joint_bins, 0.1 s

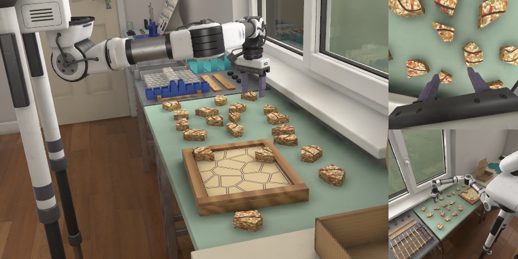R joints 24 96 -95 82 97 -86 28, 802 168 80, -1 0 -100, -49 87 1, 66. Torso joints 573. Base. Camera 320 -1262 542, 17 92 -37, 98 -21 -7

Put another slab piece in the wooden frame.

112 127 126 111 129 128 140 153 129 128 128 128
